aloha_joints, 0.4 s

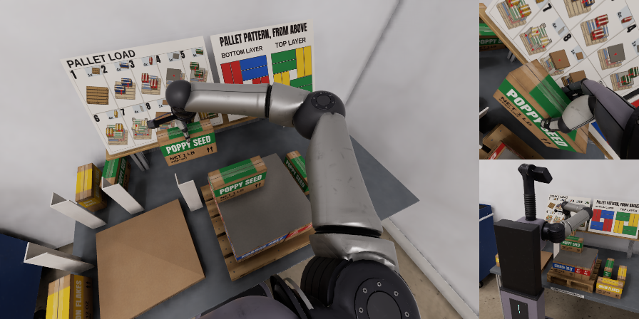R joints 104 30 76 85 -104 -67 60, 597 -43 342, -10 1 -99, 99 0 -10, 50, tips 13 9 105, 17 71 105, 3 71 105, -10 72 103. Torso joints 783. Base. Head -23 53. Camera 121 -30 787, 56 -24 -80, -39 -92 0
[1.817, 0.519, 1.328, 1.490, -1.815, -1.165, 1.054, 0.62, 0.013, 0.009, 0.105, 0.017, 0.071, 0.105, 0.003, 0.071, 0.105, -0.010, 0.072, 0.103, 0.783, 0.000, 0.000, 0.000, -0.401, 0.921]

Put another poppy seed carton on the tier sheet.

[1.991, 0.871, 1.360, 1.770, -1.652, -1.331, 0.914, 0.44, 0.012, 0.035, 0.099, 0.017, 0.057, 0.104, 0.003, 0.063, 0.104, -0.010, 0.067, 0.102, 0.783, 0.000, 0.000, 0.000, -0.400, 0.921]
